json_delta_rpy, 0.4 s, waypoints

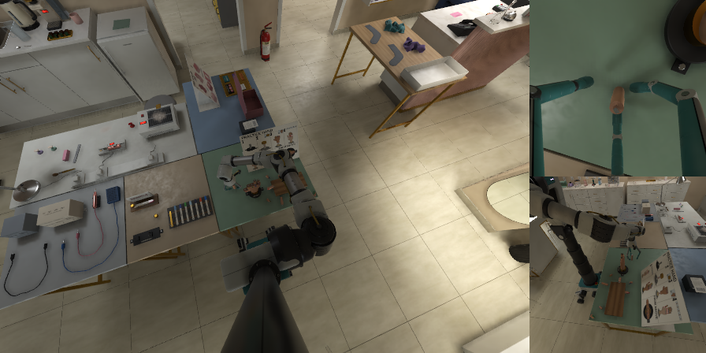R 527 36 32, 7 -5 -100, -98 19 -8, 54, tips 0 -47 199, 23 13 199, -24 13 199. Base. Camera 33 -26 1240, 37 -13 -92, -34 -94 0

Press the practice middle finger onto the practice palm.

{"arm": {"position": {"x": 0.0, "y": 1.8, "z": -0.6}, "rotation": {"roll": 2.6, "pitch": 4.4, "yaw": 43.8}, "index": {"index_x": 0.8, "index_y": -0.6, "index_z": -0.8}, "middle": {"middle_x": 0.0, "middle_y": 0.0, "middle_z": -0.1}}, "base": {"forward": 0.0, "left": 0.1, "turn_left": 0.0}}
